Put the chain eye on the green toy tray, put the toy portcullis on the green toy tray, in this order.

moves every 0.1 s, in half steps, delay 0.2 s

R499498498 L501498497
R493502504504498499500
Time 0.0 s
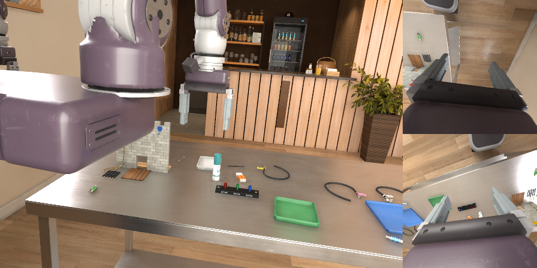C515 R505542431500600501404500527094e492422404 L355539479501600500404501528094e367426439

R483510518508496498492
R467518536514494498500
R450526554522490495495
R438532564527488493500
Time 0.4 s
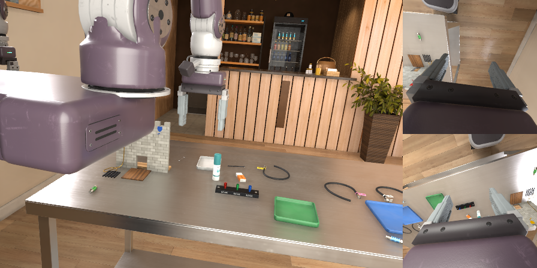C515 R502544435502600504403500525086e491423405 L355539479501600500404501528094e367426439

R433534572529486493494e459528555 Le500502500
R427534576530486490500
R423532581532488490494
R426532578535488491500
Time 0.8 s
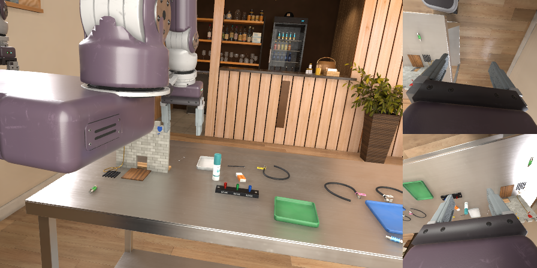C515 R489552449506597523401502516075e484428415 L355539479501600500404501528094e367426439

R428532577537488492494
R431530574537490490500
R434530571537490490495
R438528568539490492500 L501498497
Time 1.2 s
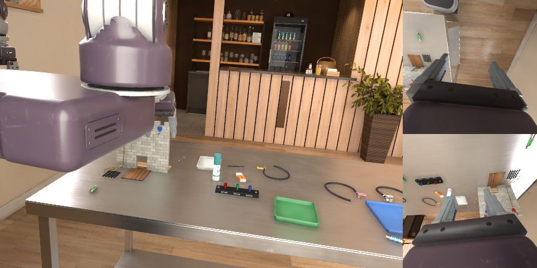C515 R474559467511588547401507509063e471439426 L355539479501600500404501528094e367426439

R440526563540492494496
R444522562540494494500
R445520559540496494496
R450518554539498496500
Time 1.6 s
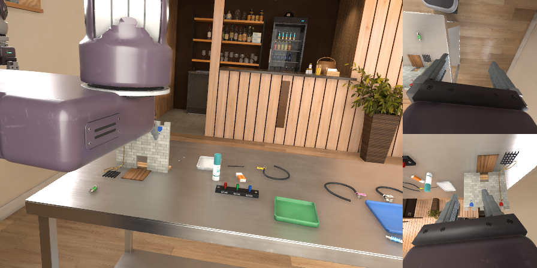C515 R460566482513571569401512506054e457454433 L355539479501600500404501528094e367426439

R453518549539498498496
R456514546540498500500
R459512542540500500500
R462510537539502502500
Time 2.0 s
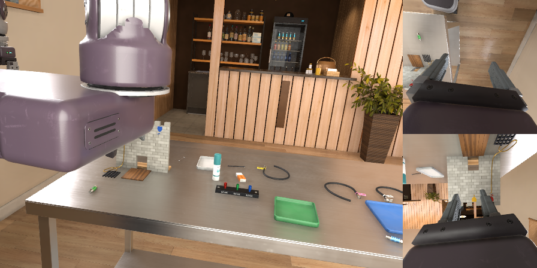C515 R449570495514548587401513509046e446472435 L355539479501600500404501528094e367426439

R465508534539502504495
R470506531540502506500
R472506526538502507500
R479504519532502507500
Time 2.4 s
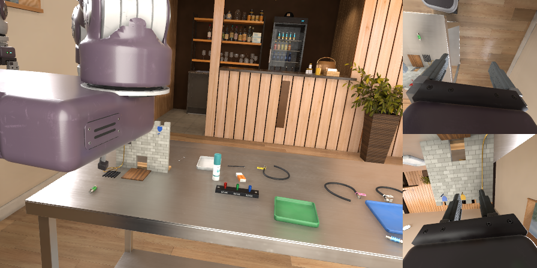C515 R441572503515522596401508514041e439490435 L355539479501600500404501528094e367426439

R483502514525500507500
R492498507516500503500
R498498501507500502500
hold
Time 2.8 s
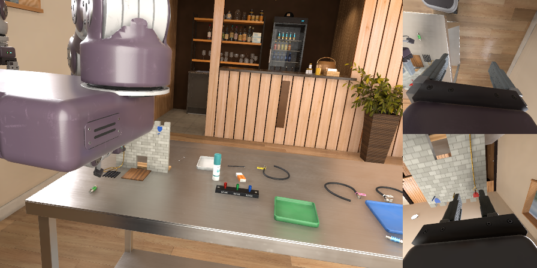C515 R436574508516502599401501516041e437506432 L355539479501600500404501528094e367426439

hold
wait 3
R503496497
hold
hold
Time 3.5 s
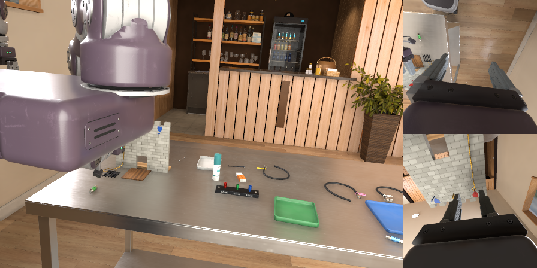C515 R436574508516500599401500516041e437508432 L355539479501600500404501528094e367426439

R500500500500500500497
R496508514
R493518530502500499497
R492524540
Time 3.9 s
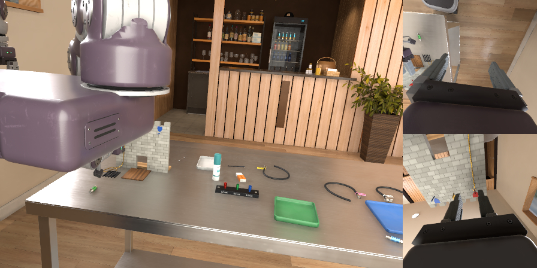C515 R436574509516500599401500516038e437508432 L355539479501600500404501528094e367426439

R495520544500500500497
R499510536
R503502524498498501497
R503498516
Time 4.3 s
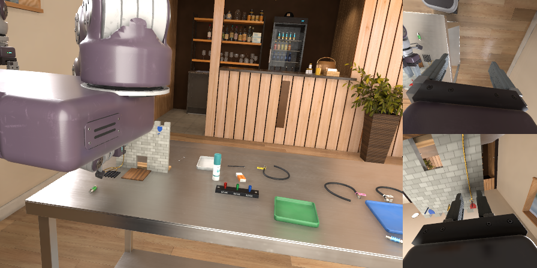C515 R434578518517499599401500517032e440517432 L355539479501600500404501528094e367426439

R503498510500498500497
R502498506500500500500
R503498501500500500497
R501498497
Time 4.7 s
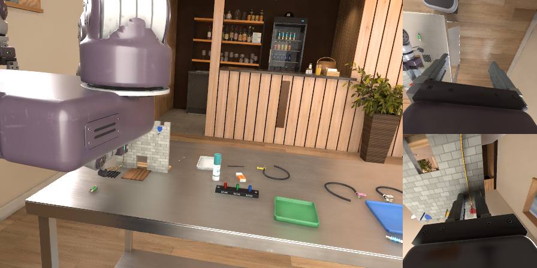C515 R435578522516500599401500516026e442520432 L355539479501600500404501528094e367426439

R501498497500500500497
hold
R501498497500500500497
hold
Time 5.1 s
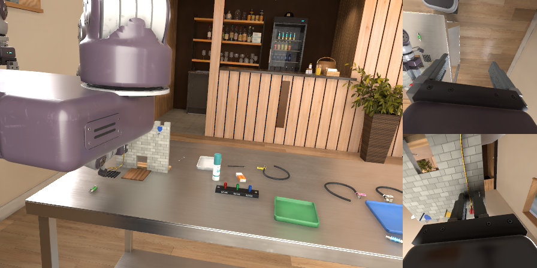C515 R435578522516500599401500516020e442520432 L355539479501600500404501528094e367426439

R501498497500500500497
hold
R501498497500500500497
hold
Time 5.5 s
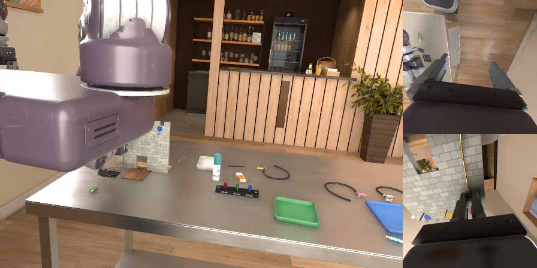C515 R435578522516500599401500516014e442520432 L355539479501600500404501528094e367426439

R501498497500500500497
hold
R503498497500500500497
hold
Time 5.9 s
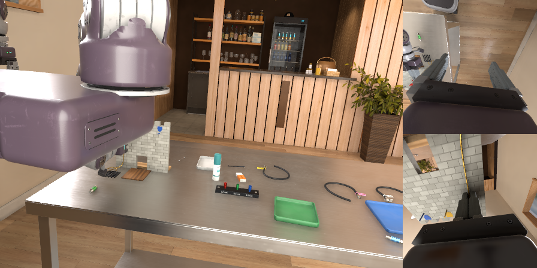C515 R435578522516500599401500516006e442520432 L355539479501600500404501528094e367426439

hold
R499494490
R498490482
R497488476
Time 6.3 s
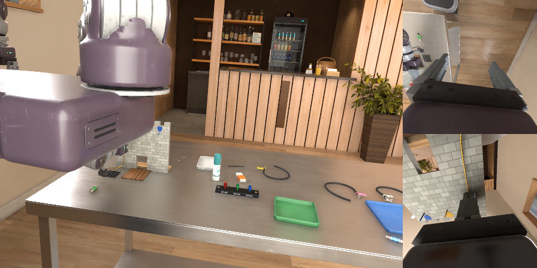C515 R435578522516500599401500516001e442520432 L355539479501600500404501528094e367426439

R497490471
R497490470
R499492469
R497492471
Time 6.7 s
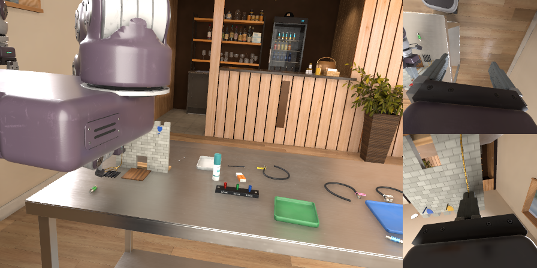C515 R434577516516500599401500516001e440516432 L355539479501600500404501528094e367426439

R497492478
R500496485
hold
hold
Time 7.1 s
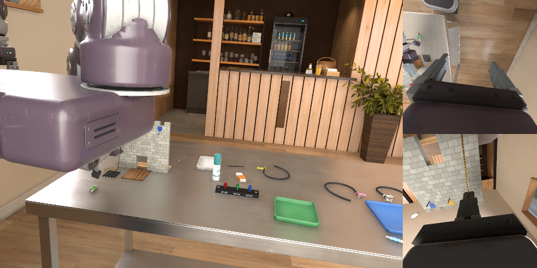C515 R433576511516500599401500516001e437512431 L355539479501600500404501528094e367426439

hold
hold
hold
hold
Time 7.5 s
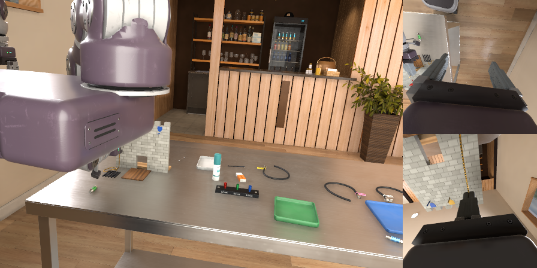C515 R433576511516500599401500516001e437512431 L355539479501600500404501528094e367426439

hold
hold
hold
hold
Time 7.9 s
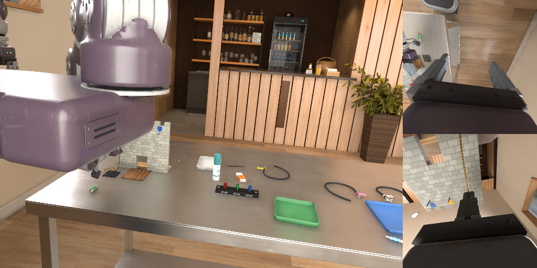C515 R433576511516500599401500516001e437512431 L355539479501600500404501528094e367426439

hold
hold
hold
hold
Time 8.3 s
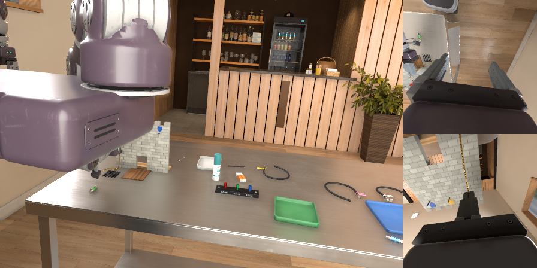C515 R433576511516500599401500516001e437512431 L355539479501600500404501528094e367426439

hold
hold
hold
hold
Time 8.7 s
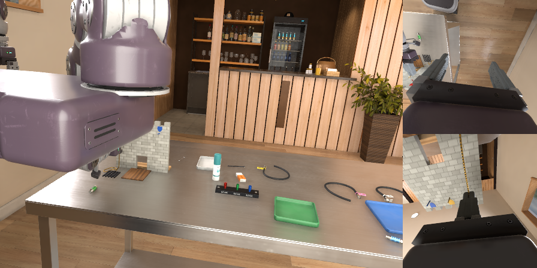C515 R433576511516500599401500516001e437512431 L355539479501600500404501528094e367426439

hold
R500488494500496500500
R499476490498494501500
R497462484498488501500
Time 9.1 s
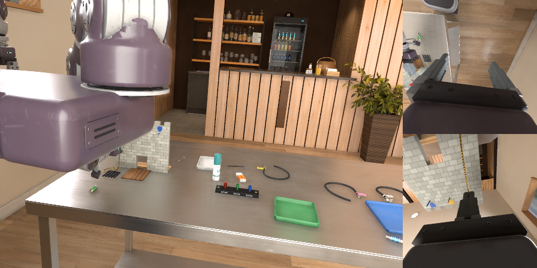C515 R433575511516500599401500516001e437512431 L355539479501600500404501528094e367426439

R493450479498482501500e501436516 Le499504503
R492440475498480501500
R492430475496476501500
R492416475496474499500
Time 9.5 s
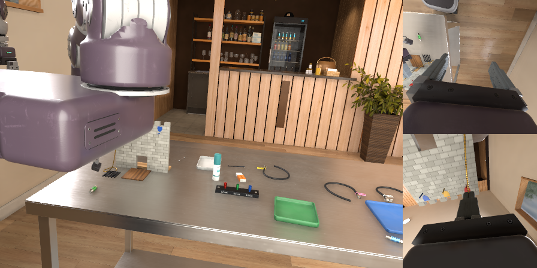C515 R432567507505502600400500505001e437502434 L355539479501600499404501528094e367426439

R492402475496472499500
R492388475498472501500
R493376477496474501500
R491370480491478499500
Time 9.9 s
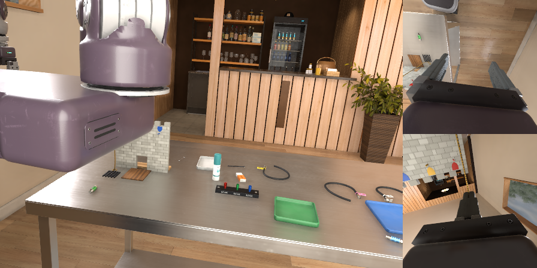C515 R429548502485506599401500485001e442480435 L355539479501600499404501528094e367426439

R493366479486480496500
R502364480484486495500
R515368481481492493500
R534384475479500492500
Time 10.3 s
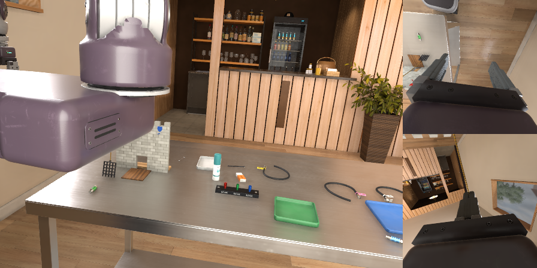C515 R428520498470515594405500470001e451450428 L355539479501600499404501528094e367426439

R551404469479506492500
R562418465477510493500
R569428466474514491500
R581438464472518492500
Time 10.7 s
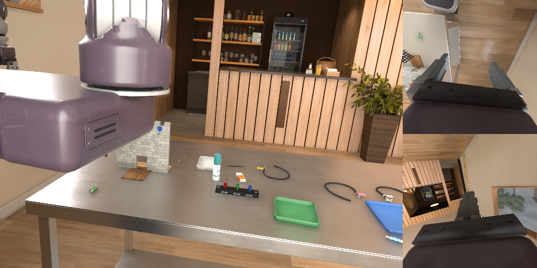C515 R436497492472531591404500471001e462423407 L355539479501600499404501528094e367426439

R594448460471520495500
R608468451469524495500
R611488446471526495500
R585498456478520497500
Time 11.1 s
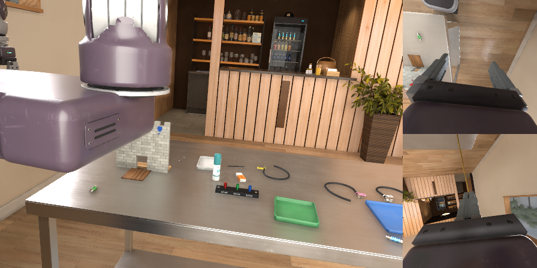C515 R451486485483548586402500481001e470412385 L355539479501600499404501528094e367426439

R552504473487514498500
R538506482491510499500
R534506483492510501500
R534506483492508501500
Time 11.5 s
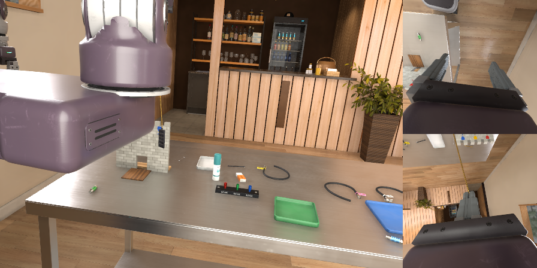C515 R468486476497562579400500496001e473409375 L355539479501600500404501528094e367426439

R532506481492508501500
R534504481492508501500
R539506477491510499500
R566522462483518499500
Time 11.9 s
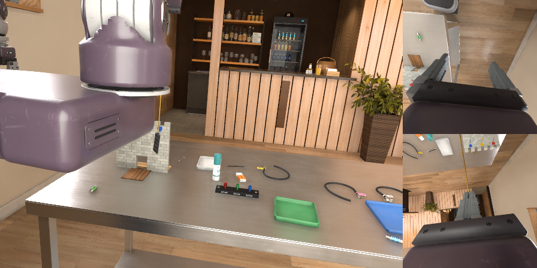C515 R475487472501566575400499502001e474409372 L355539479501600500404501528094e367426439

R591538448473528502500
R591554450470528503500
R578560456471524503500
R567560460472520505500
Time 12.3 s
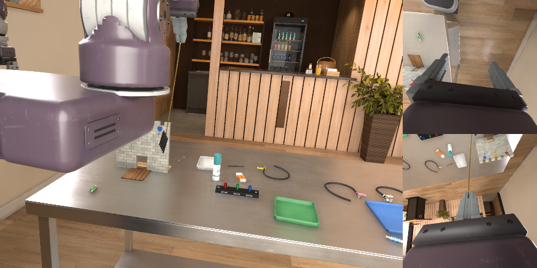C515 R489493464510577563401499517001e474409371 L355539479501600500404501528094e367426439

R555554462473518507500
R545548463475516506500
R536542468477514505500
R522542478477510507500
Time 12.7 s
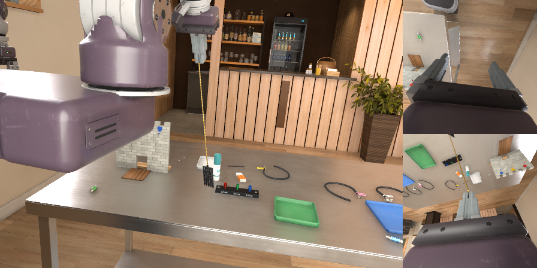C515 R501506456513588545405499530001e477410379 L355539479501600500404501528094e367426439

R510540491481504506500
R503530497483500505500
R501516497487500504500
R501506496492500502500
